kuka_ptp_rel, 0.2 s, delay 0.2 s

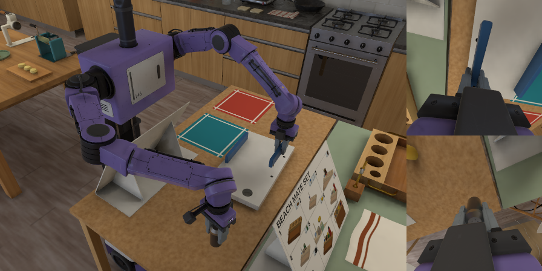R joints 90 37 82 58 -55 -99 -25, 641 -304 949, 0 0 -100, 97 -24 0, 37. L joints 116 -7 1 61 20 -62 -67, 636 185 921, 2 -1 -100, -100 -2 -2, 18. Torso joints 787. Base. Camera 907 -772 1724, -44 66 -61, 83 56 0

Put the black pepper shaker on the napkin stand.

R: PTP_REL {A1 -0.05, A2 -0.32, A3 -0.01, A4 -0.40, A5 0.03, A6 -0.06, A7 -0.05}
R: GRIP(27.2)
L: PTP_REL {A1 -1.92, A2 0.22, A3 -0.07, A4 -1.53, A5 -0.30, A6 0.41, A7 -0.20}
L: GRIP(0.0)
